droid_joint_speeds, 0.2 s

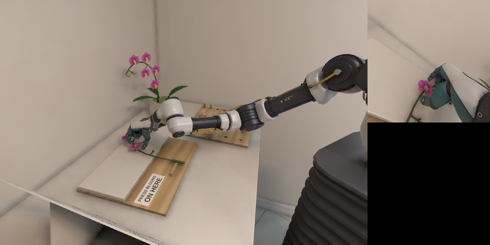R joints 17 46 81 9 -59 50, 513 -627 863, 18 -17 -97, 64 -73 25, 30, tips 15 16 125, 15 78 126, 6 44 74, -10 40 66, -22 39 59. Torso joints 305. Base. Camera 712 77 1333, -45 -76 -46, -86 50 2

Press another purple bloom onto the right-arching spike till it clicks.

[0.14, -0.10, 0.19, -0.13, -0.50, 0.03, 0.58, 0.000, 0.000, 0.000, 0.000, 0.000, 0.000, 0.000, 0.000, 0.000, 0.000, 0.000, 0.000, 0.000, 0.000, 0.000, 0.000, 0.000, 0.000, 0.00]
